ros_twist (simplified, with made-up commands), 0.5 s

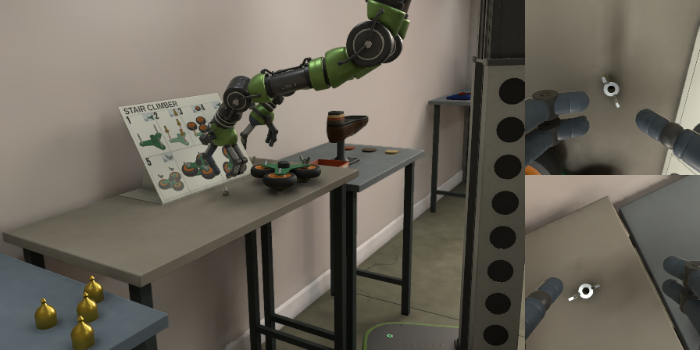R 612 -270 62, 26 -32 -91, -69 -72 6, 90, tips 0 -54 145, 12 53 146, -12 53 147. L 602 158 54, 0 1 -100, 89 -45 0, 36, tips 0 27 130, 12 -26 131, -12 -26 131. Base. Camera 179 1483 398, 23 -94 -24, -97 -22 -4

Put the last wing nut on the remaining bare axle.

right_twist: {linear: {x: 0.013, y: 0.025, z: -0.007}, angular: {x: 0.33, y: 0.12, z: -0.56}}
right_gripper: {position: 0.090}
right_thumb: {thumb_x: 0.000, thumb_y: 0.000, thumb_z: 0.000}
right_index: {index_x: 0.000, index_y: 0.000, index_z: 0.000}
right_middle: {middle_x: 0.000, middle_y: 0.000, middle_z: 0.000}
left_twist: {linear: {x: 0.000, y: 0.000, z: 0.000}, angular: {x: 0.00, y: 0.00, z: 0.00}}
left_gripper: {position: 0.036}
left_thumb: {thumb_x: 0.000, thumb_y: 0.000, thumb_z: 0.000}
left_index: {index_x: 0.000, index_y: 0.000, index_z: 0.000}
left_middle: {middle_x: 0.000, middle_y: 0.000, middle_z: 0.000}
cmd_vel: {linear: {x: 0.000, y: 0.000}, angular: {z: 0.000}}
